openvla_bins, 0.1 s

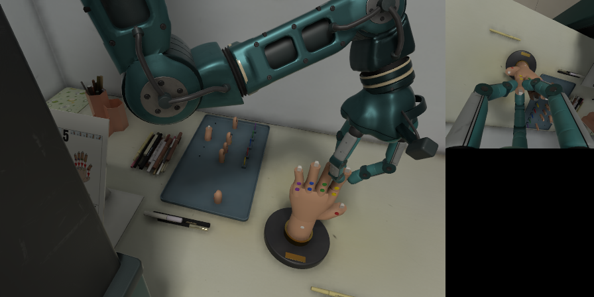R 203 40 459, -16 79 59, -89 -38 27, 10, tips 0 -13 151, 12 7 151, -12 7 151. Base. Camera 553, 3 -74 -67

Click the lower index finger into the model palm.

128 129 129 128 128 128 18 128 128 128 128 128 128 128 128 128 128 128 128
